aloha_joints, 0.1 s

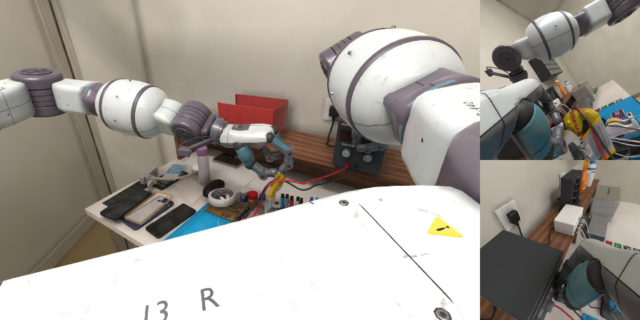R joints 134 50 -94 82 66 -84 127, 932 -401 282, 42 30 -86, 13 -95 -27, 0, tips 20 49 153, 29 63 154, 6 63 154. L joints 126 24 -99 100 -117 8 -152, 724 -270 250, 19 -59 -78, -23 75 -62, 0, tips 24 -45 133, 27 -68 135, 9 -55 79. Torso joints 343. Camera 241 -473 560, 74 49 -47, 54 -84 -2
[2.193, 0.414, -1.721, 1.751, -2.045, 0.132, -2.648, 0.00, 0.024, -0.045, 0.133, 0.027, -0.068, 0.135, 0.009, -0.055, 0.079, 2.331, 0.881, -1.646, 1.437, 1.146, -1.466, 2.215, 0.00, 0.020, 0.049, 0.153, 0.029, 0.063, 0.154, 0.006, 0.063, 0.154, 0.343]

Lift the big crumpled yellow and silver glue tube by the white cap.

[2.203, 0.411, -1.736, 1.744, -2.032, 0.118, -2.650, 0.00, 0.025, -0.054, 0.129, 0.029, -0.059, 0.130, 0.009, -0.055, 0.079, 2.327, 0.876, -1.643, 1.431, 1.144, -1.465, 2.214, 0.00, 0.021, 0.052, 0.152, 0.029, 0.062, 0.154, 0.006, 0.063, 0.154, 0.343]
